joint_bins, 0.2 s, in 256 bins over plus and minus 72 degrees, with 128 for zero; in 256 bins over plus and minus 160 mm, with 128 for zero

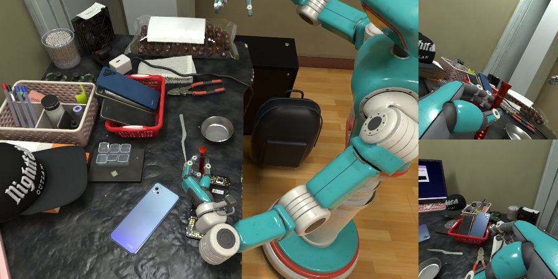R joints 85 45 -32 97 -91 75 -124, 423 -94 224, -5 79 -61, 99 10 5, 63, tips 10 -8 81, 14 69 82, 3 70 83, -8 70 80, -19 69 68. L joints 40 26 35 72 101 -94 10, 396 247 92, -3 -100 -2, -98 3 -21, 8, tips 12 -26 82, 14 -45 83, 2 -43 83, -7 -27 44, -14 -26 40. Torso joints 178. Camera 300 585 632, 15 -59 -80, -96 -27 2

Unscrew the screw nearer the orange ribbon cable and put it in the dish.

128 128 128 128 128 128 128 255 128 128 128 128 128 128 128 128 128 128 128 128 128 128 128 118 121 134 148 122 141 135 0 128 128 128 128 128 128 128 128 128 128 128 128 128 128 128 128
